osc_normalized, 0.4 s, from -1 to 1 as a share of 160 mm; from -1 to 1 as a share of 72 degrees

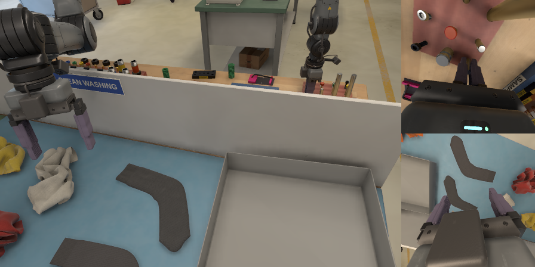R 598 -221 385, 24 0 -97, 0 -100 0, 94. L 115 564 49, 0 0 -100, 97 -24 0, 11. Base. Camera 1017 15 727, -75 6 -66, 16 98 -9

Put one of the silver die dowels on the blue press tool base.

[0.000, 0.000, 0.000, 0.000, 0.000, 0.000, -1.00, -0.003, -0.010, 0.200, 0.000, 0.000, 0.000, 1.00, 0.000, 0.000, 0.000]
